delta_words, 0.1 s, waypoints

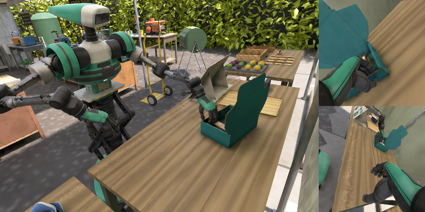R -275 432 623, -1 100 -1, 93 1 37, 72, tips 15 4 125, 21 90 125, 4 91 125, -13 91 122, -27 91 108. L 207 556 845, 0 100 -1, -62 0 78, 17, tips 15 -32 123, 21 -64 125, 4 -64 125, -13 -63 122, -27 -65 109. Base. Camera 618, -4 46 89, 100 9 0

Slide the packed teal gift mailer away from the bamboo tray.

R right 0 tipaway 0 open 1t500501500i500500500m500500500r500500500l500501499 L right 0 cw 1 close 17t502483495i500509498m500505498r500500500l500500500 B500500499
